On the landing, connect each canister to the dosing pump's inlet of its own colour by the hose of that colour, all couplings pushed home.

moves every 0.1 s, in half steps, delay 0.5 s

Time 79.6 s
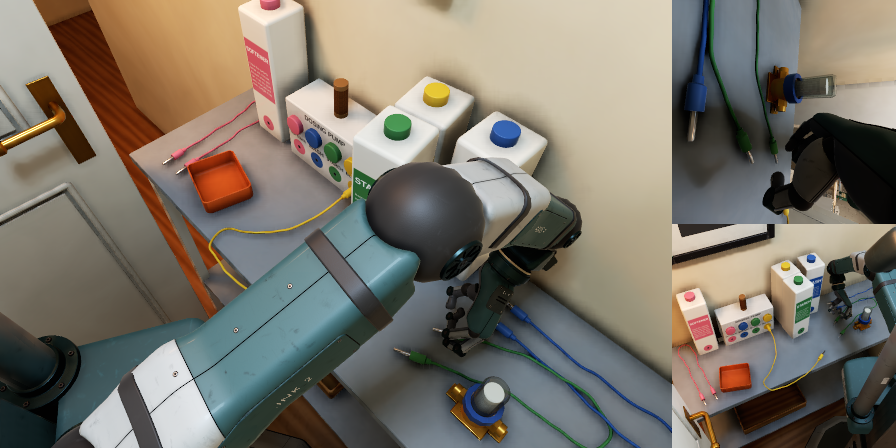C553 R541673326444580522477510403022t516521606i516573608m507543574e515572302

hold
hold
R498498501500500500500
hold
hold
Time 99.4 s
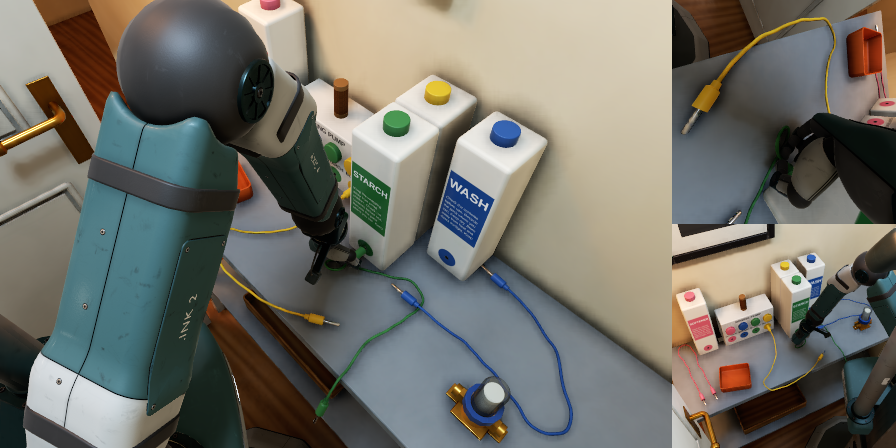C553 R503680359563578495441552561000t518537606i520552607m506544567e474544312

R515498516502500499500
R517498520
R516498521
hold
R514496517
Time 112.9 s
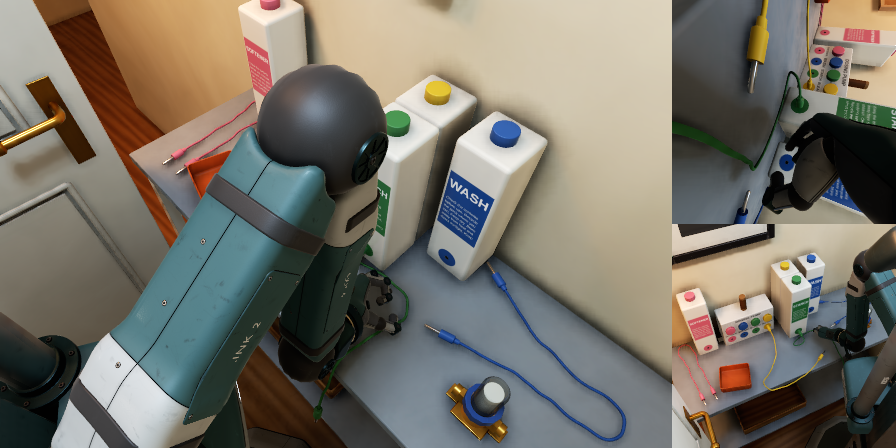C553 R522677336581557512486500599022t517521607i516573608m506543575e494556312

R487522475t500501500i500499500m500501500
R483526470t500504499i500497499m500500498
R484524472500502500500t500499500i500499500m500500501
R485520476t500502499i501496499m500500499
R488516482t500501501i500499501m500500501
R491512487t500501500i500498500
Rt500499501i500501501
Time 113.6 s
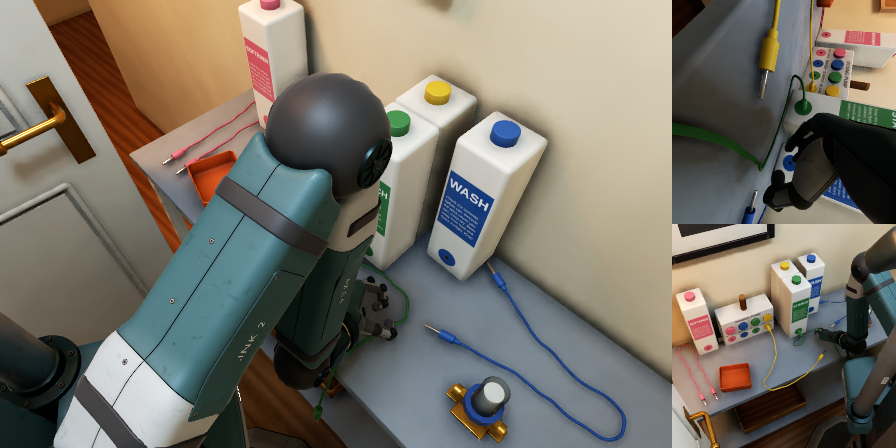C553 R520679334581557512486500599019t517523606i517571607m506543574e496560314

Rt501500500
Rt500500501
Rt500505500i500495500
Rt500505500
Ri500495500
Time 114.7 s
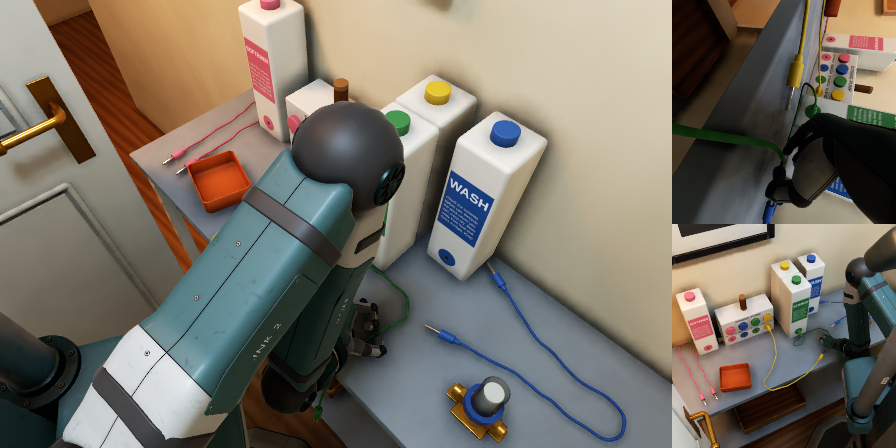C553 R516685327581557511487500599010t517529607i518564608m506543574e499568317

Ri500495500
Rt500501500i500499500
Rt500504499i500498498m500500499
Rt500505500i500497500m499500500
Rt500505500
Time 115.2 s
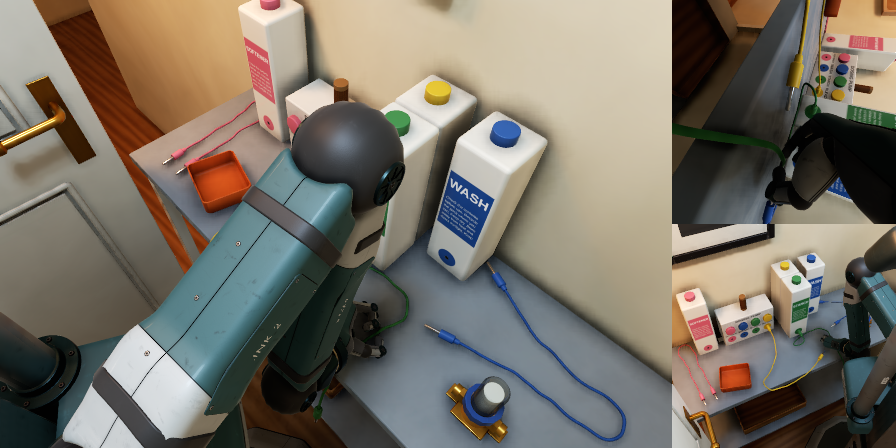C553 R516685327581557511487500599008t517527607i519557608m507543574e499568317

Rt500505500i500497500m500500501
Rt500505500i501495498
Rt500505500
Rt500505500i501496498
Rt500502499i500497498
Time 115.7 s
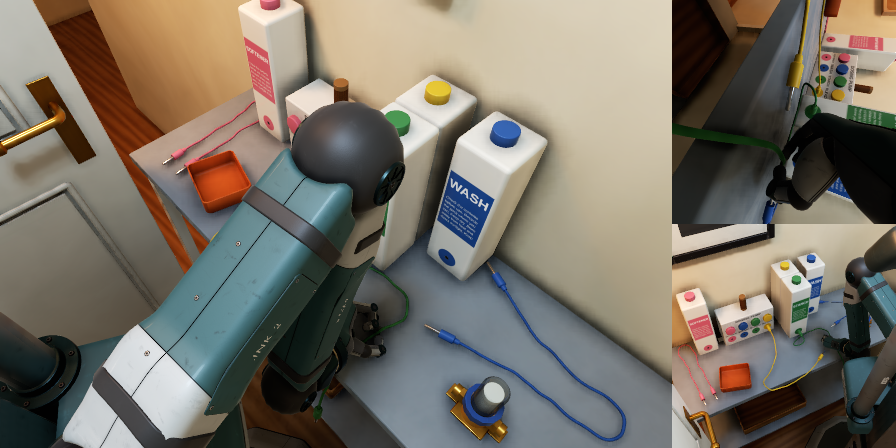C553 R516685327581557511487500599003t517530606i519553607m506543574e499568317

Rt500505497i501494496m500500497
Rt501508496i502492494
Rt501508496i502492494m500500497
Rm500500497
Rm500500497
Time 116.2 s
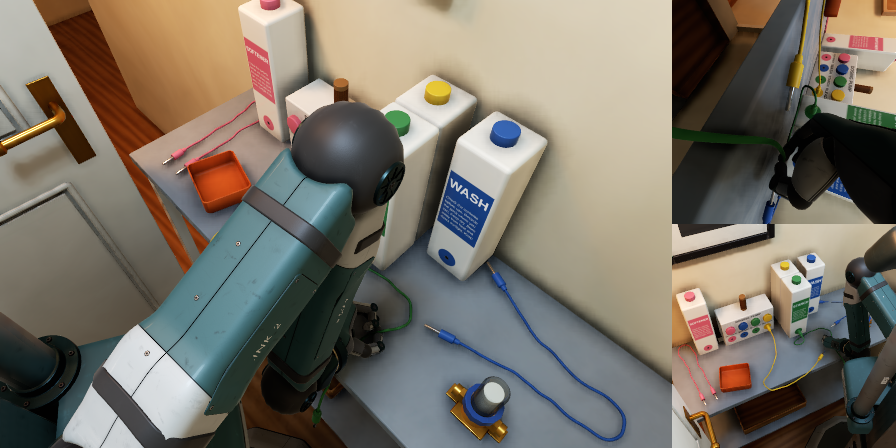C553 R516685327581557511487500599000t518535607i519551609m506543574e499568317

Rm500500497
Rm500500497
Rm500500497
Rm500500497
Rm500500497
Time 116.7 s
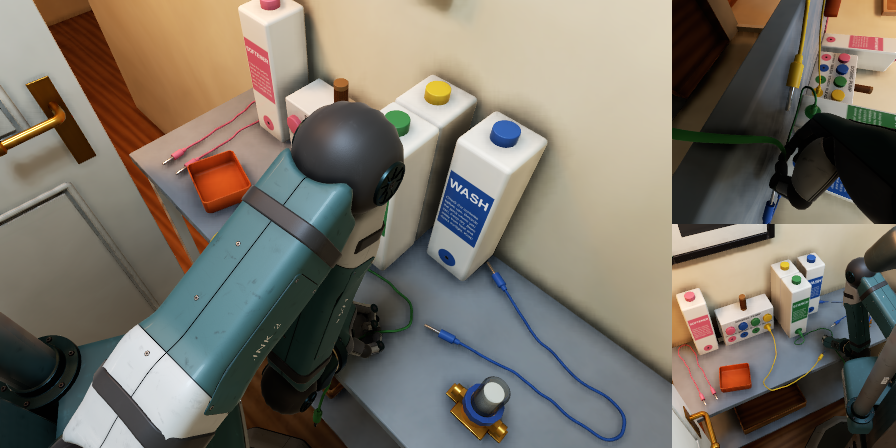C553 R516685327581557511487500599000t518536606i519551608m507543571e499568317

Rm500500497
Rm500501498
hold
Rm500501499
R503498501
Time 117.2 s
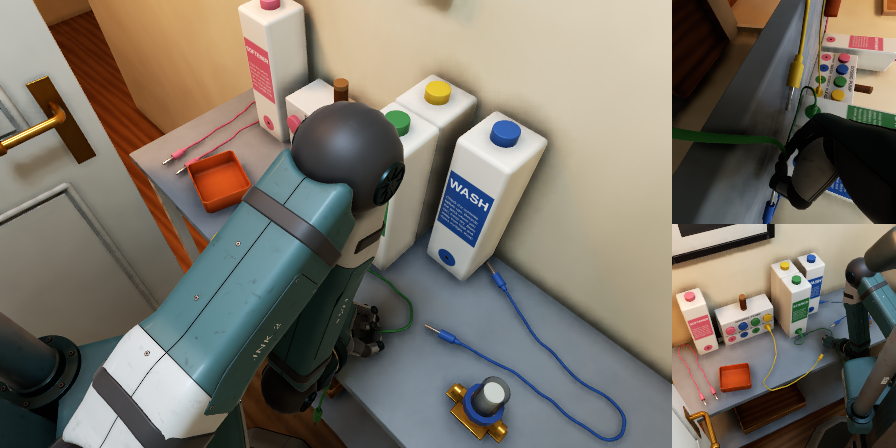C553 R516685327581557511487500599000t518536606i519551608m507544566e499568317

R507492503
R514484507500502500500
R522476512
R528466518500504500500
R535458520500504500500
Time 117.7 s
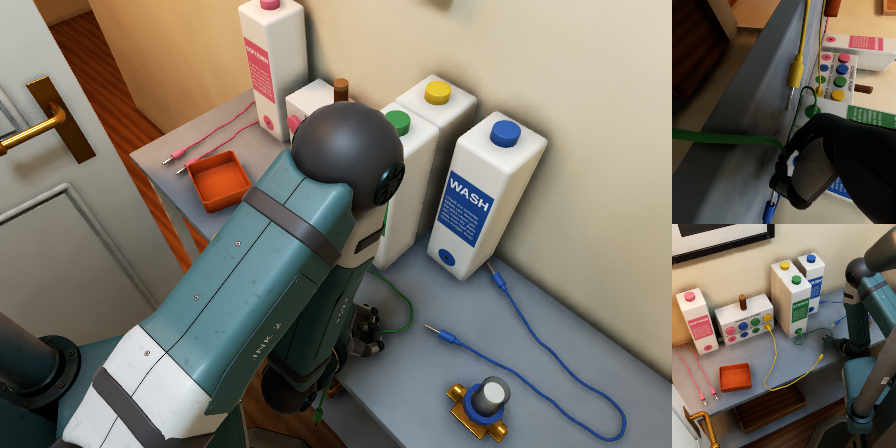C553 R516685327581557511487500599000t518536606i519551608m507545563e499568317

R542454521501506502500
R549450521499508503500
R554450520499508503500
R558454520499510503500
R563468516500510504500
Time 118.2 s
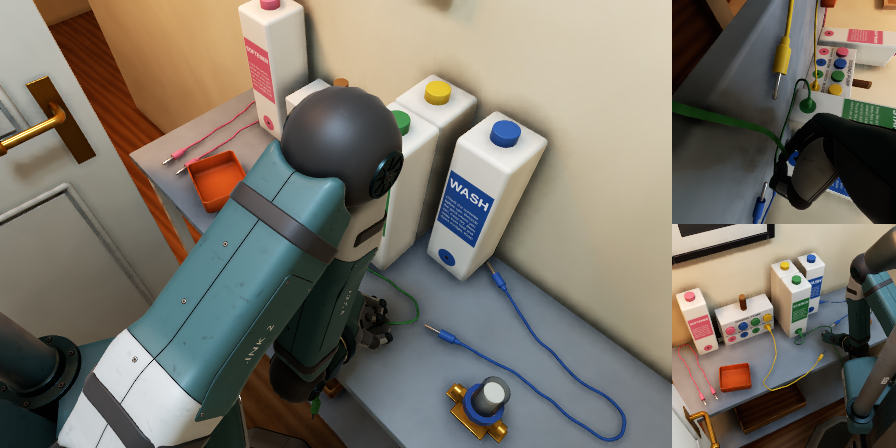C553 R520680330581557510488500599000t518536606i519551608m507545563e498561313

R567492516499512506500
R568516513500512507500
R566534510500512507500
R558544505502510506500
R547550503500510504500
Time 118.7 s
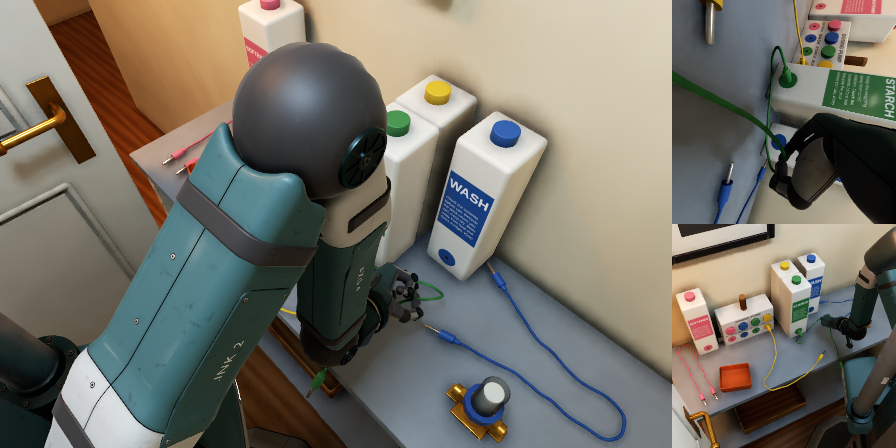C553 R533668335581559504495500600000t518536606i519551608m507545563e493545302

R534552502500508504500
R523548499500506504500
R513542499500504504500
R508532497
R504520500499502503500
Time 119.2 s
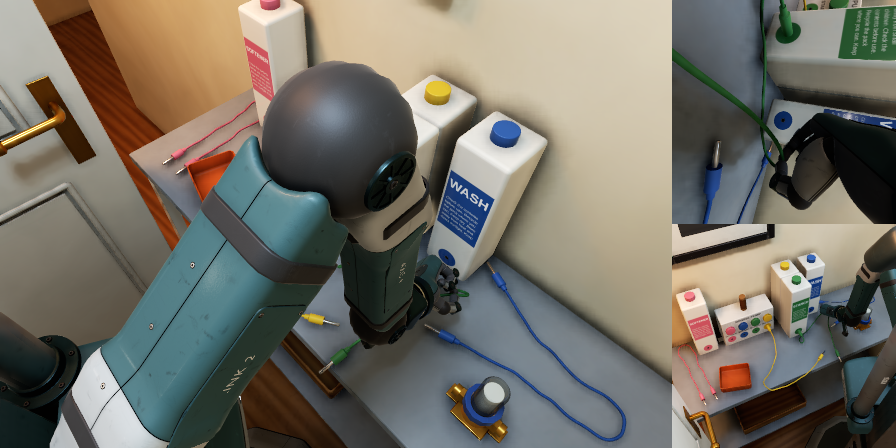C553 R550672338577564496505500600000t518536606i519551608m507545563e499549300

R503510501
R500502500500500500500
hold
hold
hold
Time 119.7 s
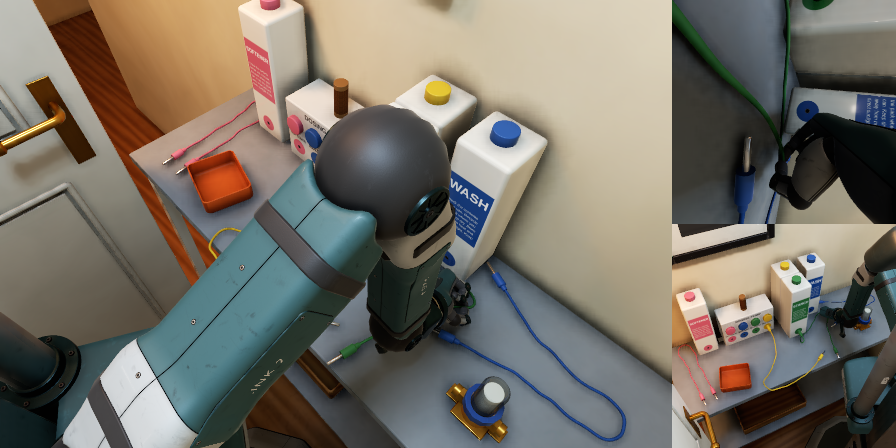C553 R556684338574567493510500599000t518536606i519551608m507545563e506559303

Rt500506497i501493495
Rt500500499i500503498m500499503
Rt499491501i498515500m500499509
Rt499486501i496521500m499500508
Rt499486501i497519501m499500506
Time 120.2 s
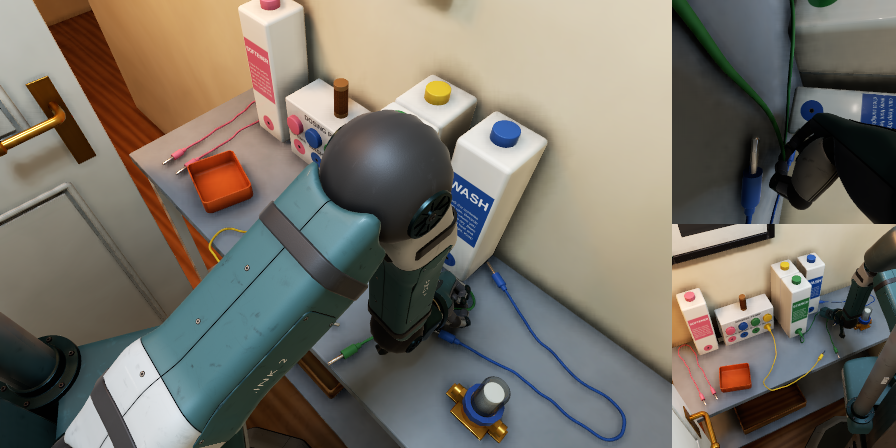C553 R556685338574567492510500599000t518536606i519551608m507545563e506560304

Ri497510500m500500505
Rt500497500i498503500
Rm500500502
hold
hold
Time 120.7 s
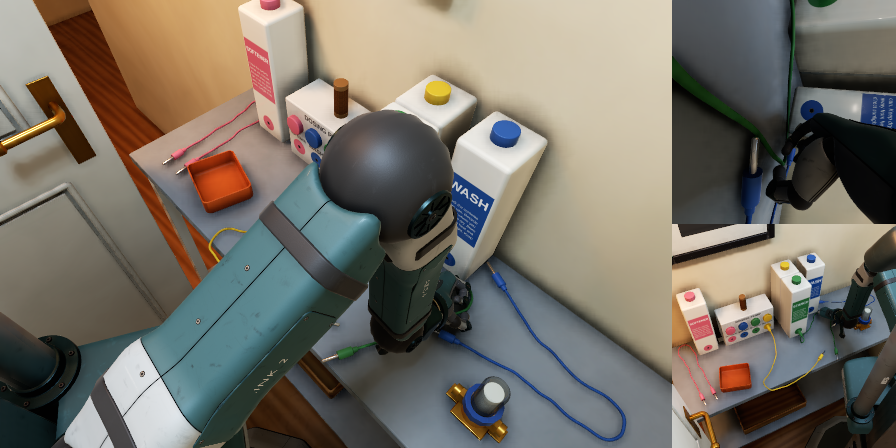C553 R556685338574567492510500599014t517526607i519566608m506544570e506560304

R498484497
R493466493500502504500i500501500
R485450488504508514500t499499500
R479444485506514525500
R479456485508522535500
R478474488508528542500
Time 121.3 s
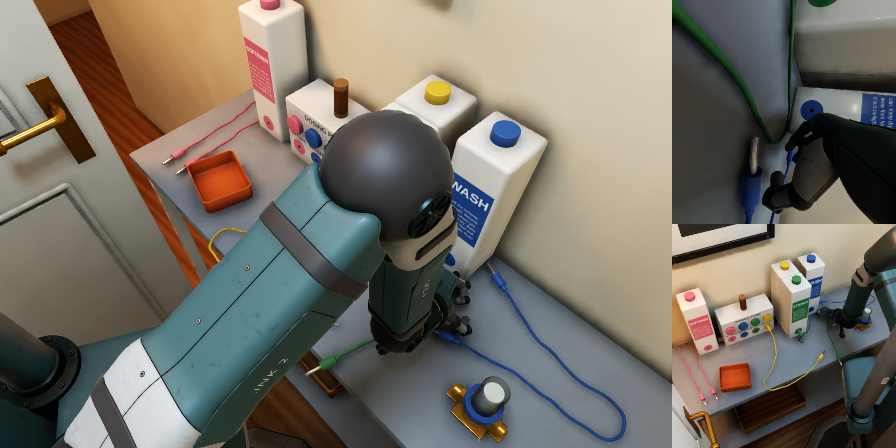C553 R556685338574567492510500599022t517521607i517572608m506544574e506560304

R480490491509534547500
R481500493508540549500
R481504493508542549500
R480504491506544546500
R479504490503546546500
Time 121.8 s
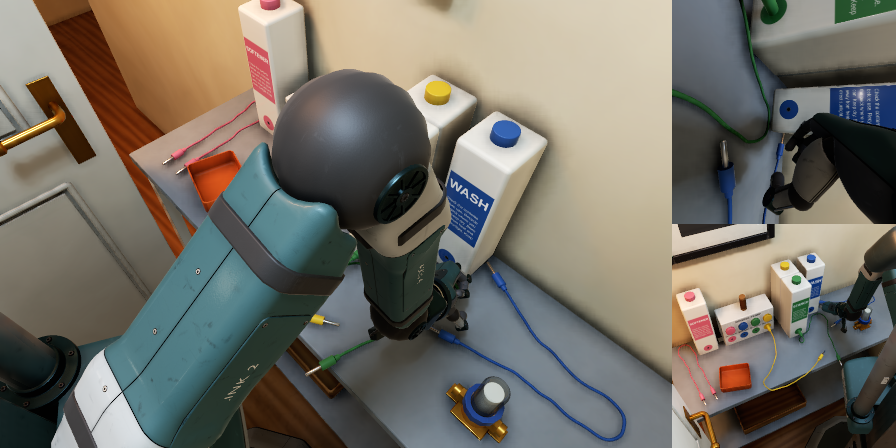C553 R552675335561578489521498598023t516520607i517573608m506544574e499547297

R480502491501546542500
R480500491498548542500
R479500490497550540500
R478500488493552538500
R477500486492552536500
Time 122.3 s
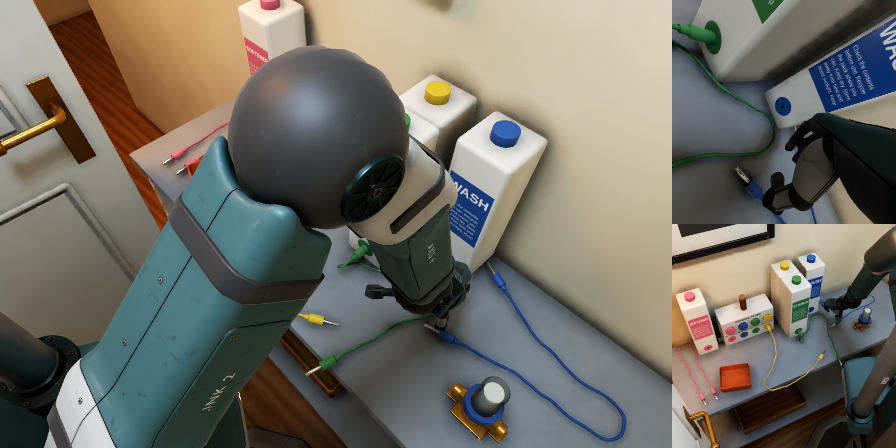C553 R545675333522596482550505587023t516520607i517573608m506544574e495541293

R475500487489554535500
R475500487487554532500
R475502487485554531500
R475502487481554529500
R475502487480554527500
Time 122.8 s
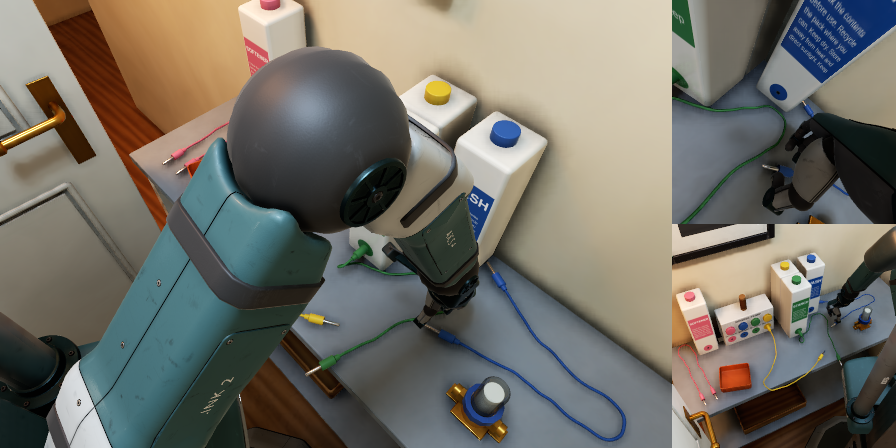C553 R537675330472594483578533554023t516520607i517573608m506544574e495541292

R472502487477552524500
R470502486474552522500
R470500486471552521500
R471502488467552519500
R471502488463550517500
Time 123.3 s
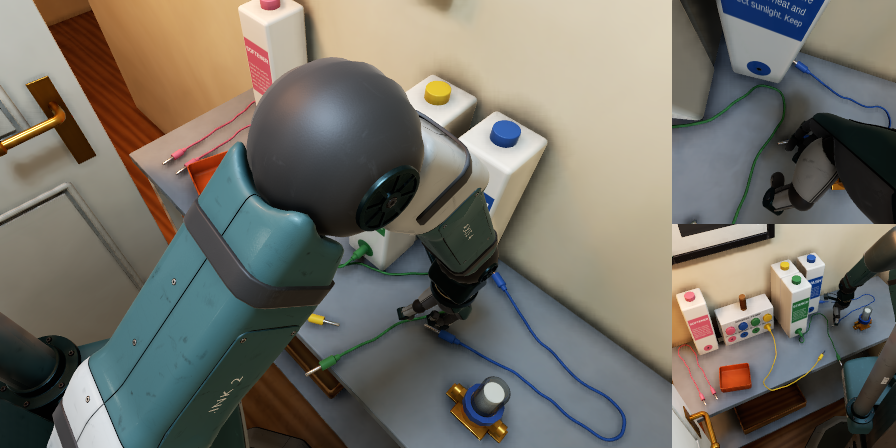C553 R529675327440580494579560507023t516520607i517573608m506544574e498543293

R468500487462548515500
R468498487458546513500
R466496488456544509500
R470496491455540508500
R470494491456536505500
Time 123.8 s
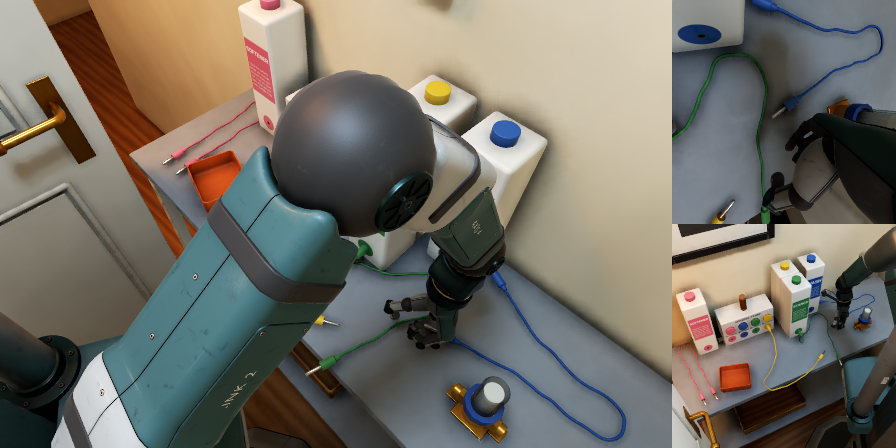C553 R521675324426567509557569456023t516520607i517573608m506544574e500547296

R473492491456530502500
R476494492461526502500
R480496494464522499500
R481500496467518500500
R483504496471514500500
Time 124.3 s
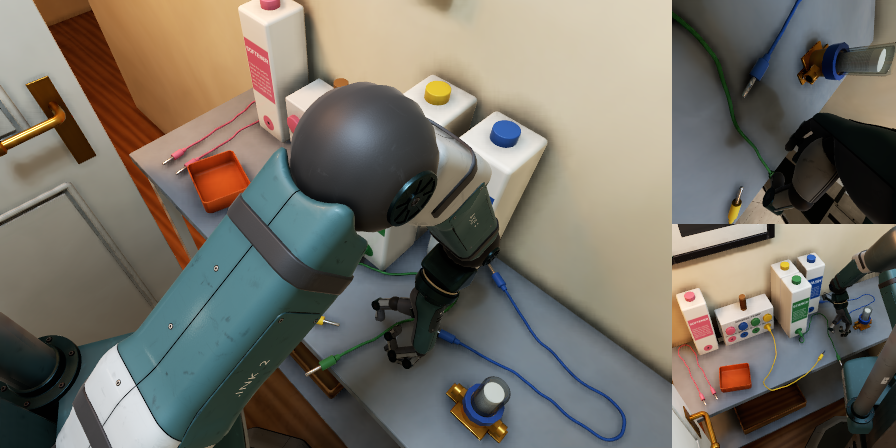C553 R513674321425564516524548416023t516520607i517573608m506544574e502553301

R485512495477510498500
R489516498482508498500
R493518497487506499500
R496518498493502500500
R499512498
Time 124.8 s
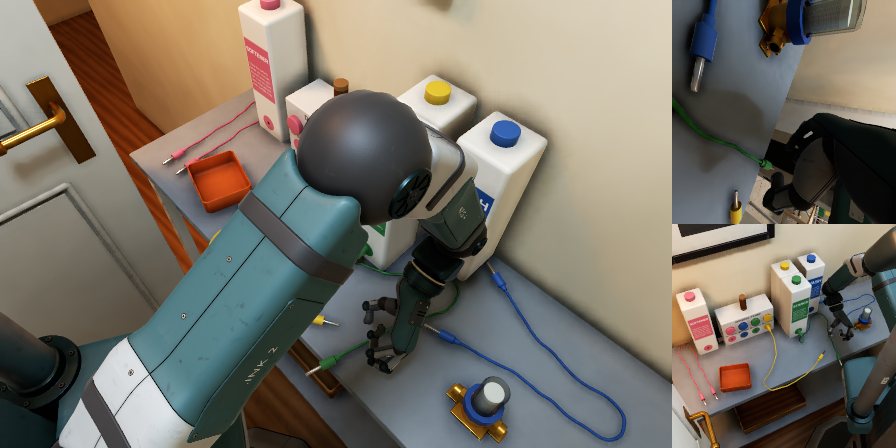C553 R507673319428569509502515401023t516520607i517573608m506544574e502558306

R500504500500500500500
hold
hold
hold
R493506500499496503500t501505500i500495500
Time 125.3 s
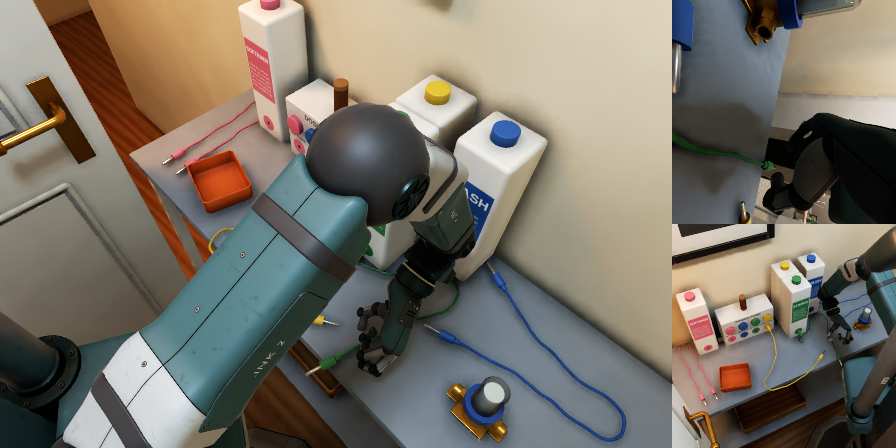C553 R504677318429571503496500400023t516520607i517573608m506544574e503564310

R483510499500494507500
R474518500499490510500t501502500i500499500
R471522500499488510500t500502499i500498499m500500499
R477526498501490509500t500501500i500499500m501500500
R484528498t499500499i500497499m500500499
R494526499499498503500t500501500i500499500m500500501
R499522498t500502499i500498499m499500500
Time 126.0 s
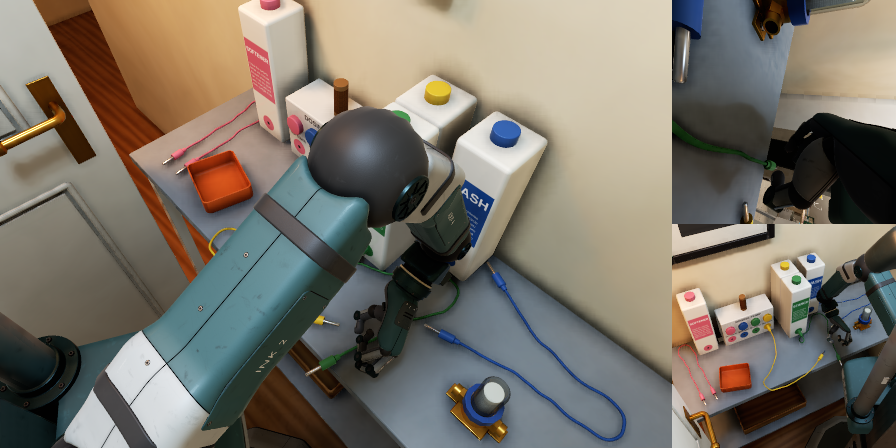C553 R502678318428569501498500400018t517523607i517570608m506544574e503565311

R500516500t500500501i500500501m500500501
R500510500t500500501
R500504500
hold
Rt501505500i501495500
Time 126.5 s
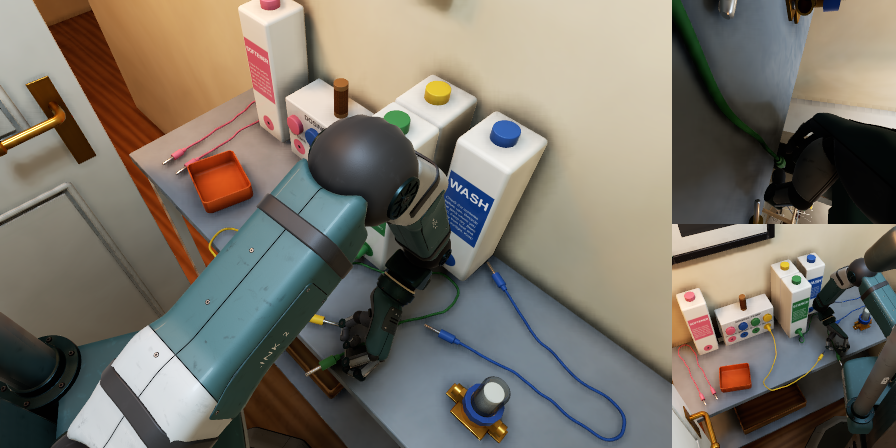C553 R497684318424565496505500400016t517525606i517568607m506544574e503571315

R500500500
Ri501494500
Ri500495500
Rt500502500i500495500
Ri500495500
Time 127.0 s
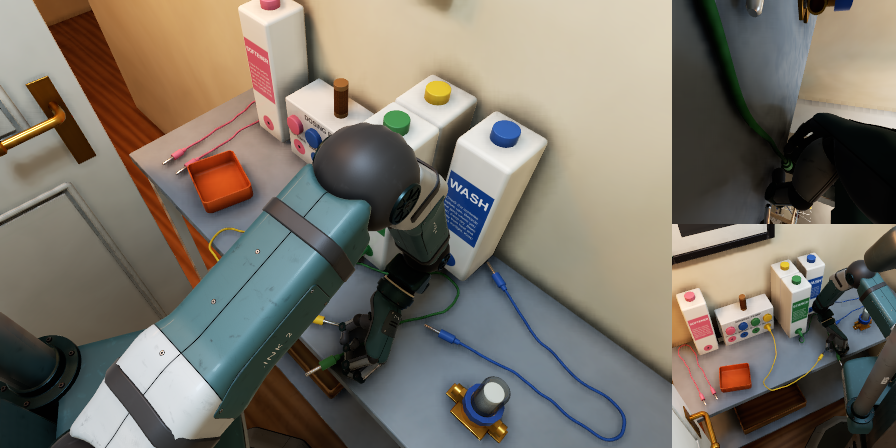C553 R497687318423564496505499400015t517526607i517568608m506544574e503574316

Rt501503500i501494500
Rt501504500i501494500
Ri501494500
Rt500504500i501494499
Ri501494499
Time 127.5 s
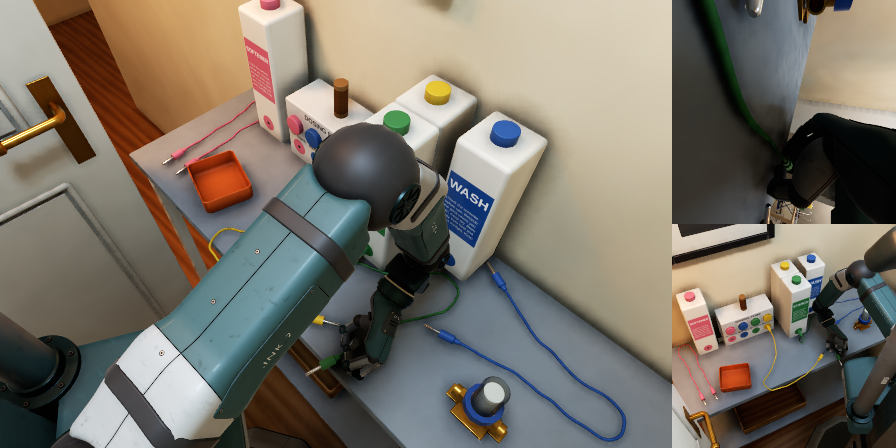C553 R497687318423564496505499400005t517531607i518560608m506544574e503574316

Rt500504499i501494498
Rt500504499
Rt500500499i500498499
Rt500503498i501495497m500500499
Rt500506496i501493495m500500497
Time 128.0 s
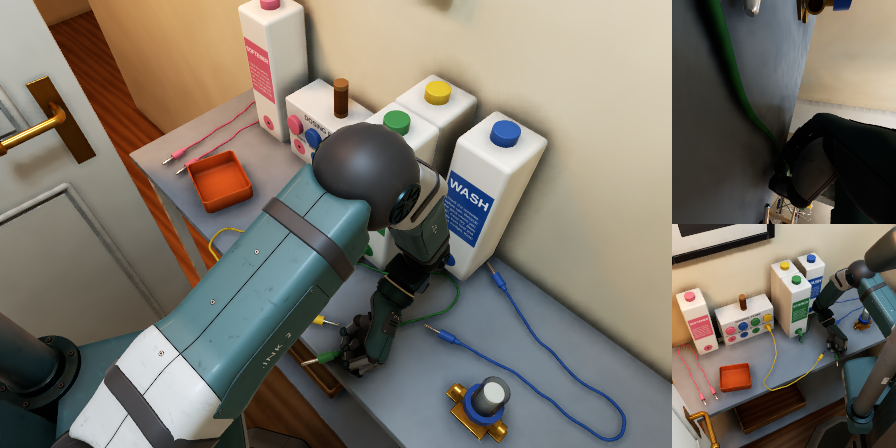C553 R497687318423564496505499400000t518535607i519553609m506544574e503573316

Rt500508496i501491495
Rm500500497
Rm500500497
Rm500500497
Rt500507497i498494496m500500497
Rm500500497
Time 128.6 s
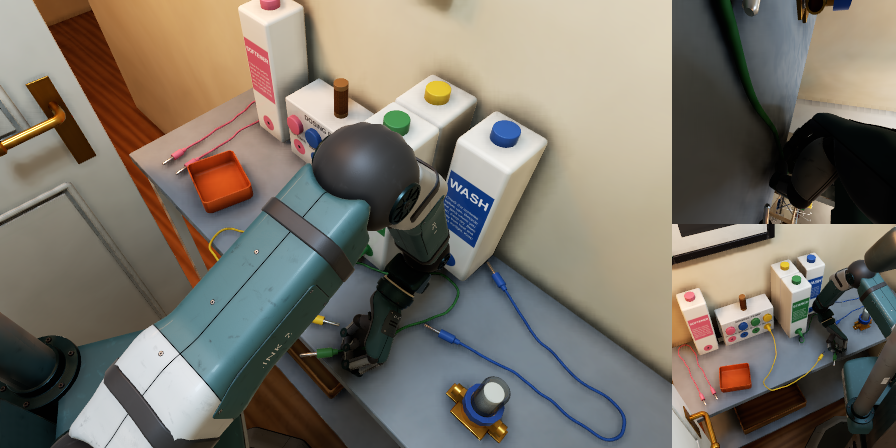C553 R497687318424564496505499400000t518537606i519552608m506544573e503573316

R504508502m500500497
R506498498503500501500m500500497
R512486497503504501500m500500497
R521476496502506499500
R532472494501510497500t500505498i499495497m500501498
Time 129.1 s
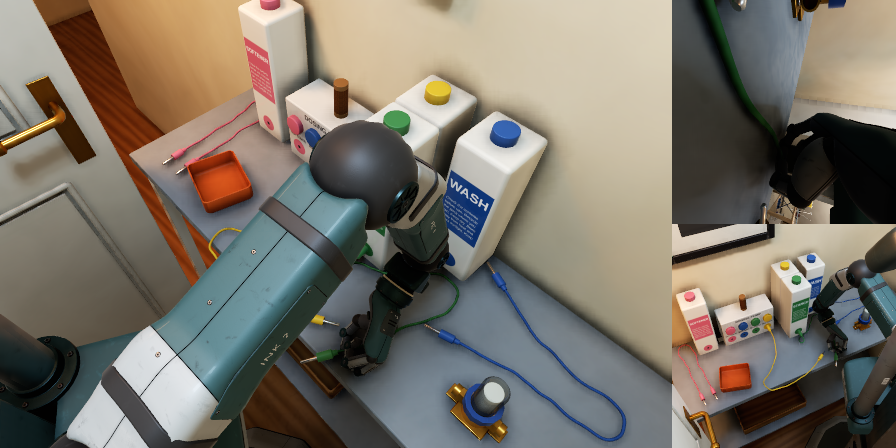C553 R497686317424565495505498400000t519537606i522550608m506544568e503573316

R548482490500516493500t499503499i498497498
R561494484499522491500m500501500
R566504484499522491500m500500501
R562512489499518491500t500504498i500495497
R552518500499514491500t500505498
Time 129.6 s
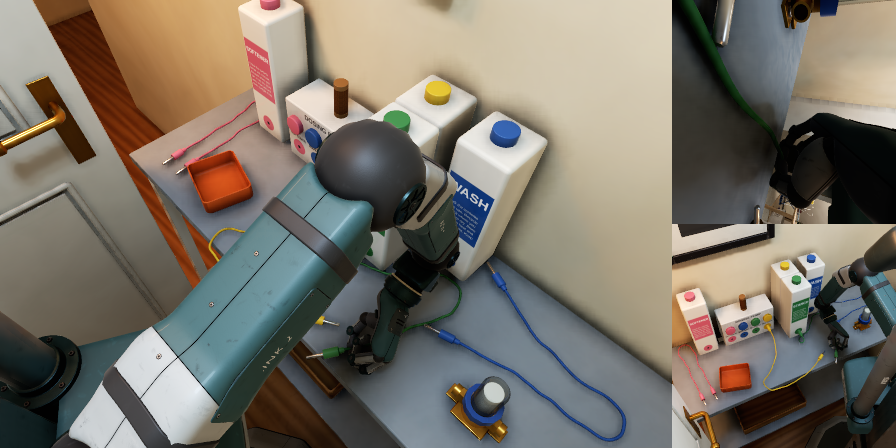C553 R500683317424565499501500400000t519537606i522550608m506544564e504571314

R542522506498510494500i501494496
R529520508500506496500t501506497i502493496m500500499
R519514507500504496500t500505498i501495497
R510508505t500499499i499502498m500500502
Rt499490501i496514500m500499507
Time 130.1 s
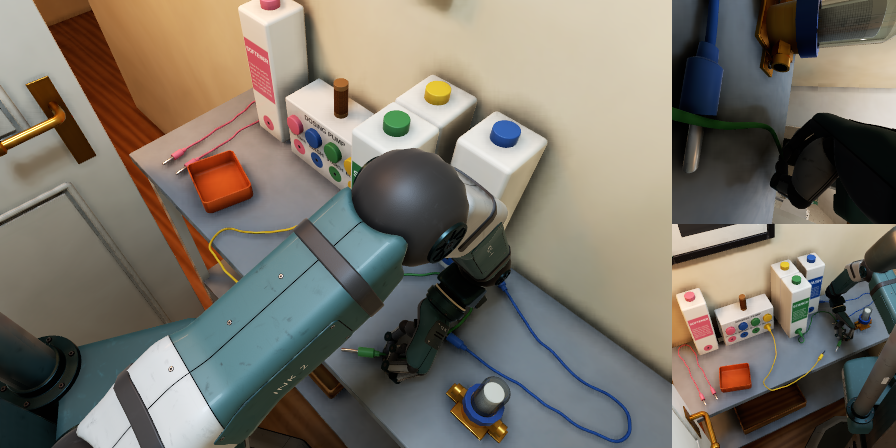C553 R516684314430571512483500401000t518537606i519551608m506545564e512571306

Rt499485501i497521499
Rt499487500i498519500
Rt499491500m500500505
Ri499504500
Rt500498500
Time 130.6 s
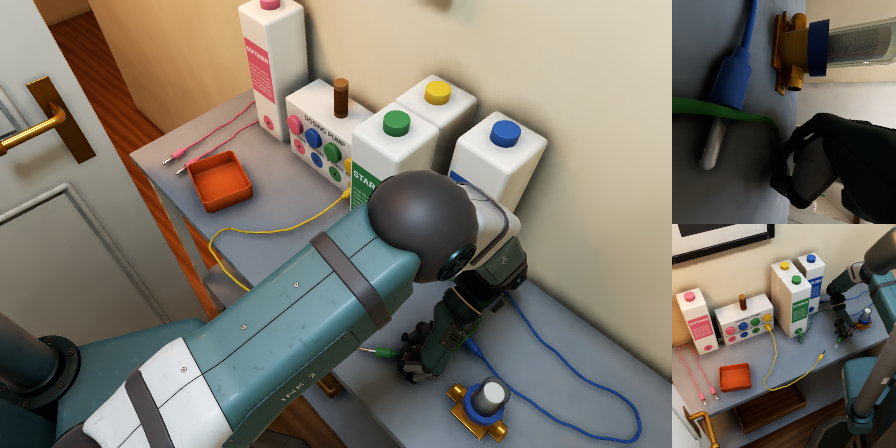C553 R522687316433573514479500402000t518536606i519553608m506544564e515577305

hold
hold
R500486500
R499470498
R491452497499500498500
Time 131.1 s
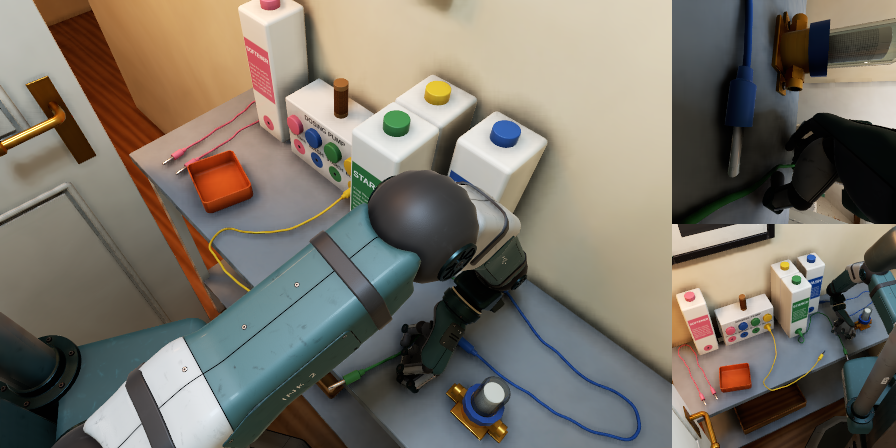C553 R522687316433573514479500402022t516521607i517574608m506543573e515577305

R478446492498500494500
R453460483497502488500
R432480472495504482500
R428494473495504482500
R435502477495502484500
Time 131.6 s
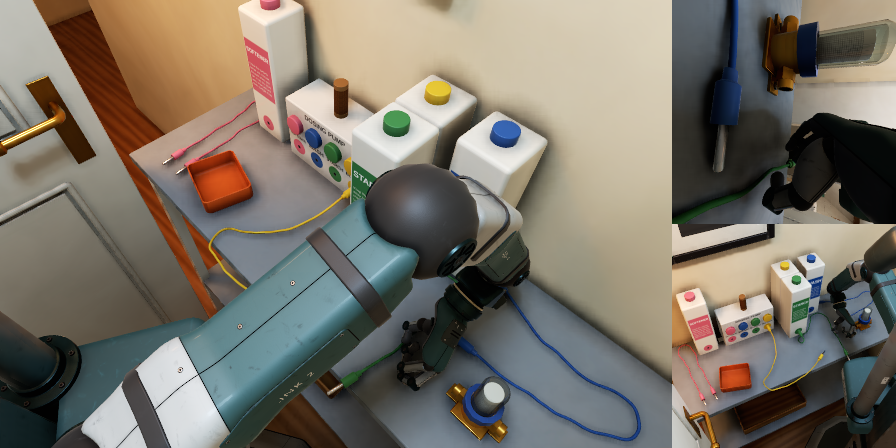C553 R522683316434573514479500402023t517521606i516574608m506544574e514575304

R446506480497502488500
R456504483498500489500
R467502486499500491500
R477502491498500494500
R488502496
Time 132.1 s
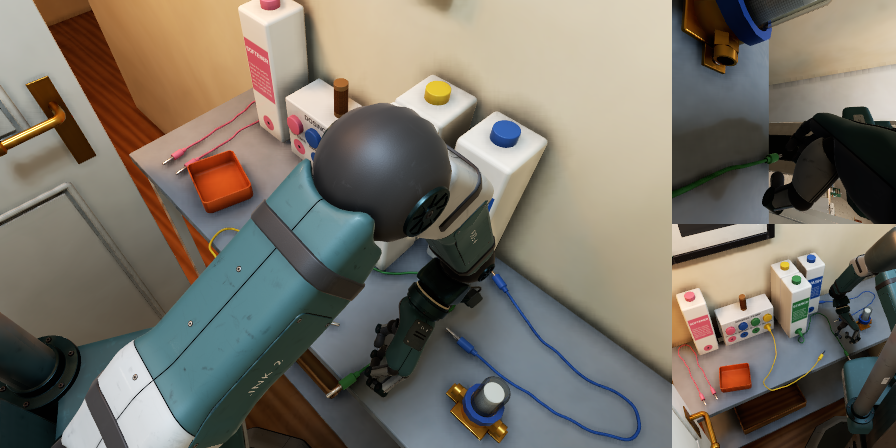C553 R510677311443581513477500403023t517521606i516574608m506544574e505558302

hold
hold
hold
hold
R512504507502496506500t500505500i500495500
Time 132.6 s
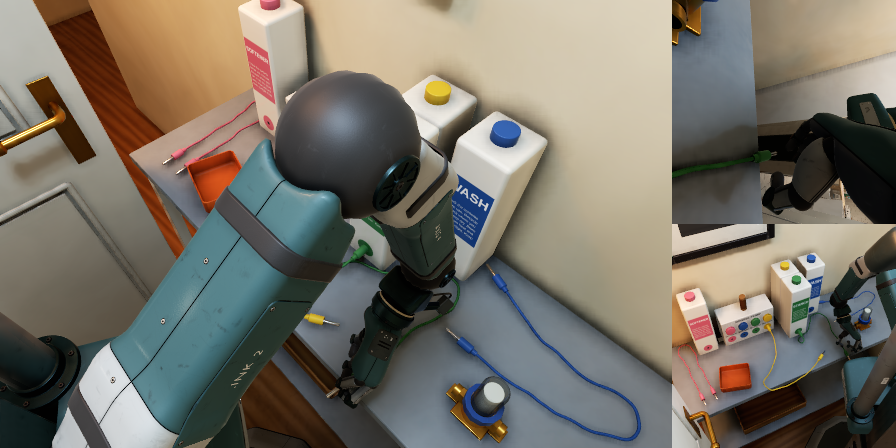C553 R499678307451587512476500403023t517521606i516574608m506544574e499551303

R521508515503492515500
R533514522504488524500i501495500
R538520526503488527500t500502499i500498499
R536524522504490524500t500501500i500499500
R527526516505492518500t500501499i500495499m500500499
R514526510504494509500t500500501i500500501m500500501
R505526504502498503500
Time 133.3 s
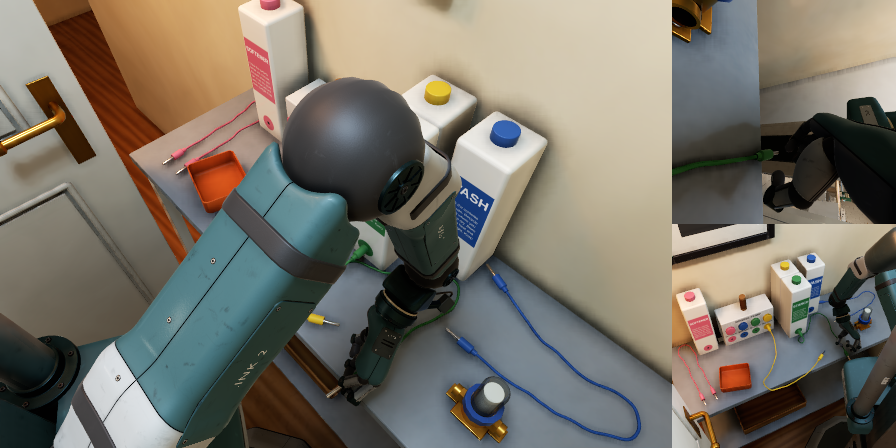C553 R500679308448585511478500402020t517523606i517571608m506544574e501554304

R500522500m500500501
R502514499i500501500
R502506499
R500502500
Rt501505500i501495500
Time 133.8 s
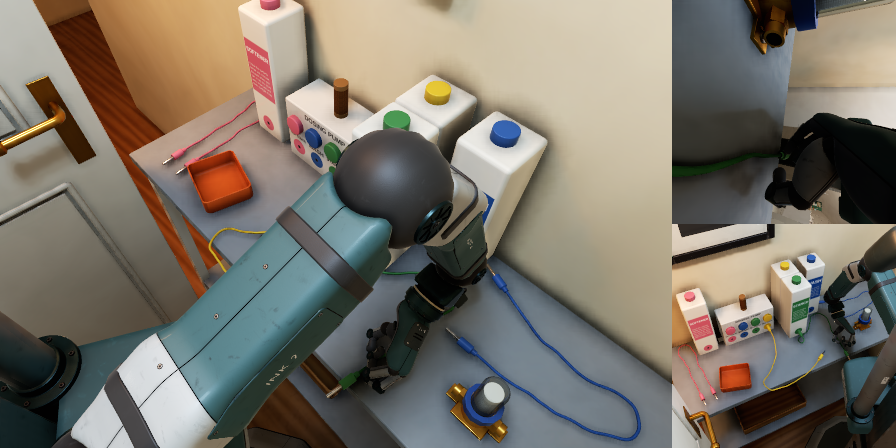C553 R507684313432573508487499401013t517526606i517566607m506544573e509568308

hold
Ri500495500
Ri500495500
Ri500495500
Rt501502500i501495500
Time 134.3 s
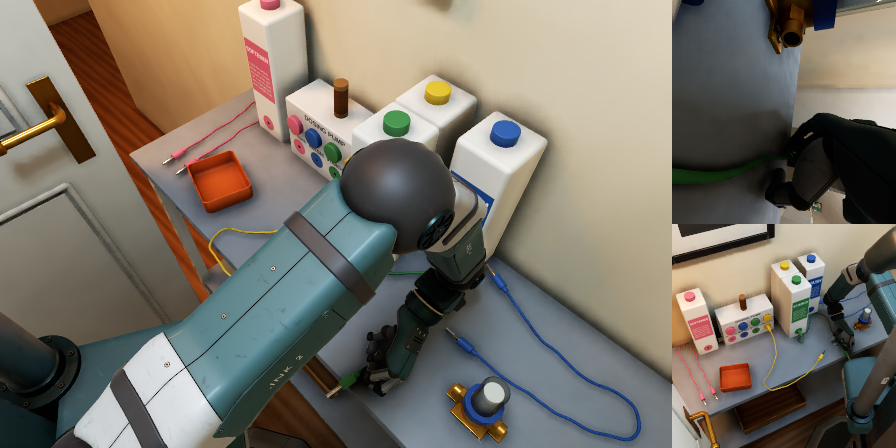C553 R508688314431572508488500401014t517526607i517568608m506543575e510571308

Rt501503500i501495500
Rt501504500i501495500
Ri500495500
Rt500504500i500495500
Ri500495500
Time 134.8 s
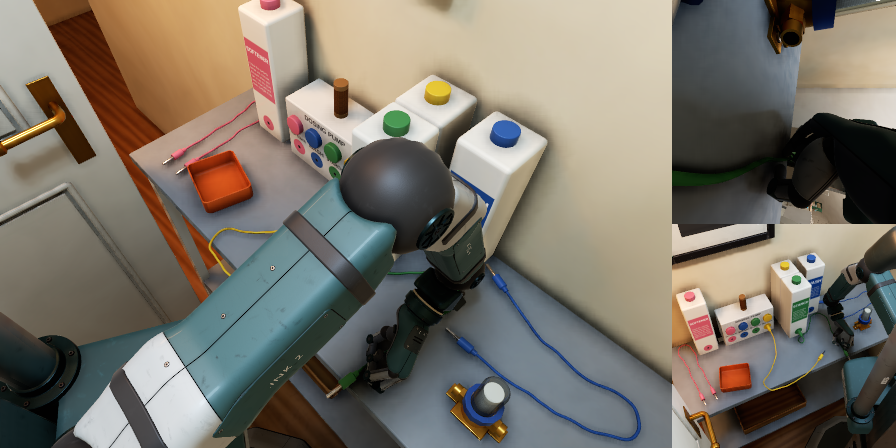C553 R508688314431572508488500401006t517531607i518560608m506543574e509571308

Rt500503499i501495499
Rt500504499i501494498
hold
Rt500505499
Rt500503498i501496498m500500499
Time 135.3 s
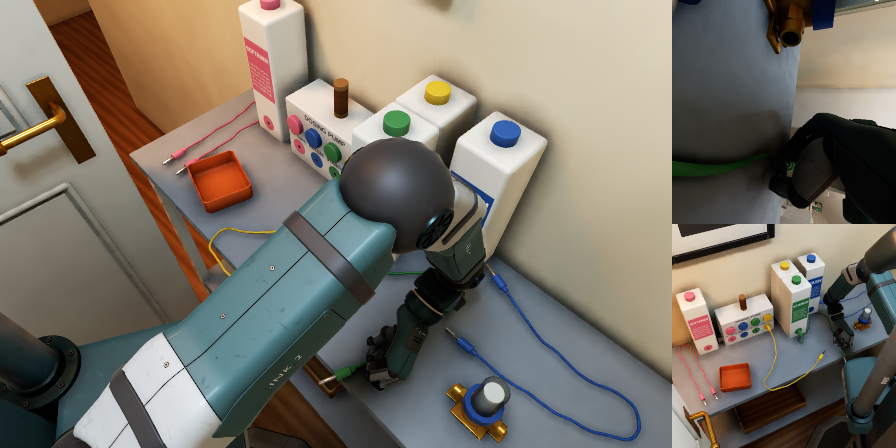C553 R508687314431572508488500401000t518535607i519555609m507543574e509571308

Rt501508495i502491494m500500497
Rt502513492i503486491
Rt501514491i503485490m500500497
Rm500500497
Ri503486491m500500497
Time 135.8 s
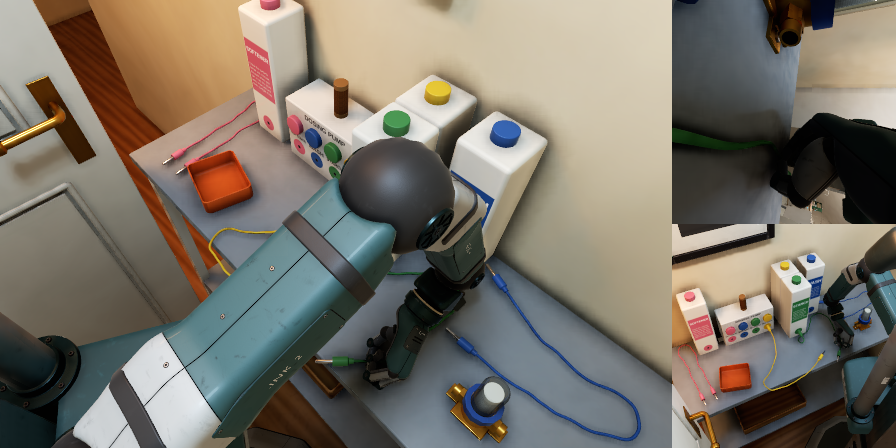C553 R508687313431572508488500401000t518537607i519553609m507543574e509571308

Rm500500497
Rm500500497
Rm500500497
Rm500500497
R504494500m500500497
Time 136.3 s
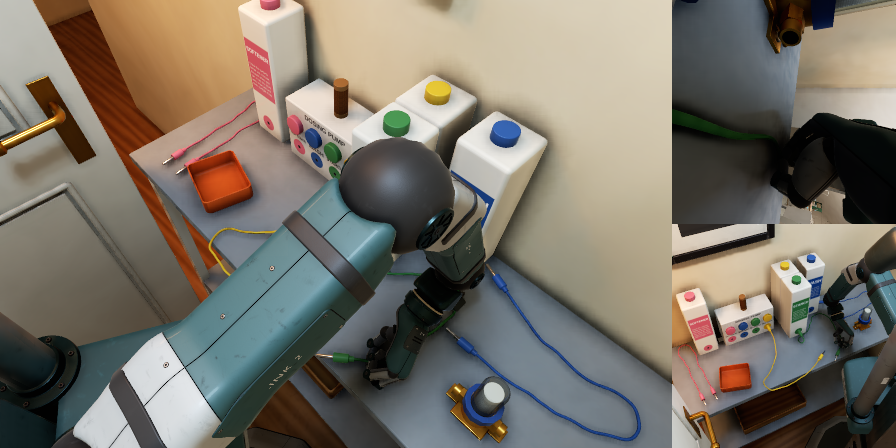C553 R508688314431572508488500401000t518538606i519552608m507544570e509571308

R507484500500502500500
R514476500500506496500t502512493i503488492m500501498
R522474500498508494500t501508496i502491495
R538482507498512489500t501506497i502493496
R549492514496514486500m500501499
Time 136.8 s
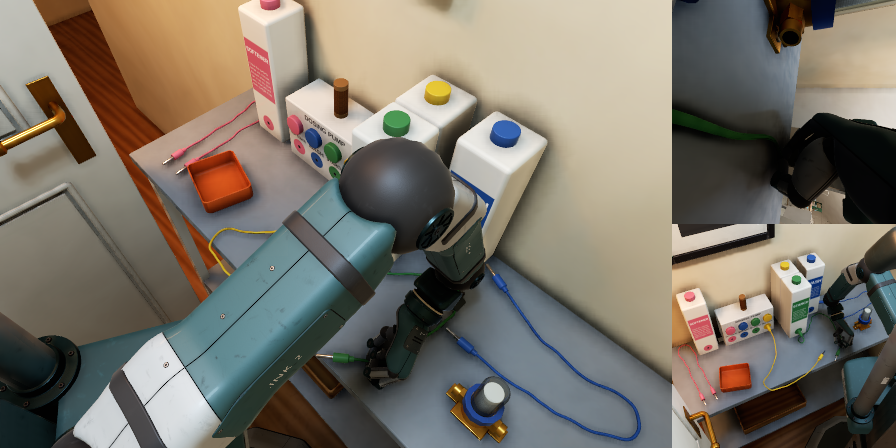C553 R508687314431572508488500401000t518538606i519552608m507544565e509571308

R553500516496516483500i501493496
R551506517495516482500
R541516519495518477500
R524524523493516474500
R495522518495508482500
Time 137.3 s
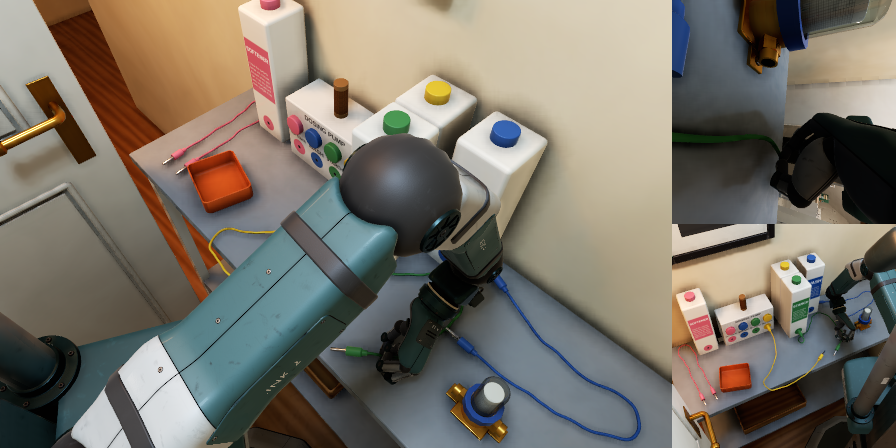C553 R514683315437577512481500402000t518538606i521552608m507545563e510567306

R472514508499498491500
R469506503501494497500
R477502501500494500500
R487500499t500501499i500500498m500499503
Rt499491500i498512499m500499504
